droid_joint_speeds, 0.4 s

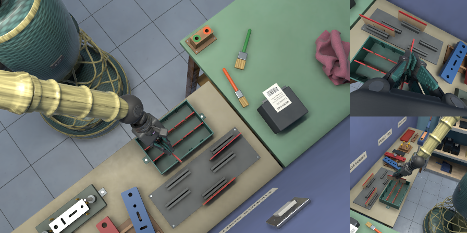R joints 153 -1 32 121 87 28 109, 697 30 152, 60 0 -80, 0 -100 0, 2. Torso joints 584. Camera 813 -39 1343, -13 14 -98, 75 67 -1

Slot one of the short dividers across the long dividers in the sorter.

[-0.07, -0.12, 0.08, -0.05, 0.32, 0.20, 0.15, 1.00, 0.000]
